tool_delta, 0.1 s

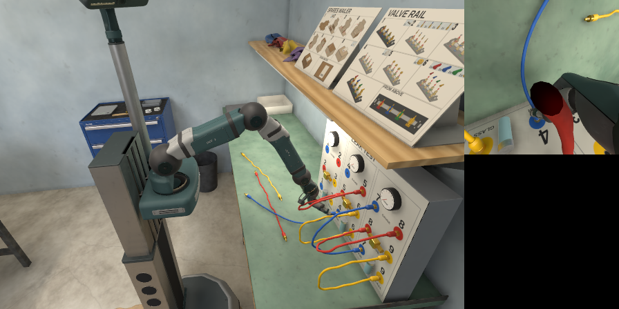R 381 830 830, 74 53 -42, -10 70 71, 0, tips 18 34 125, 17 52 126, 6 44 66. Base. Camera 909, -3 52 86, 100 6 0

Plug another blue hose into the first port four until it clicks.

R489499507501498500500t498512497i501492497m500499503 B500500500
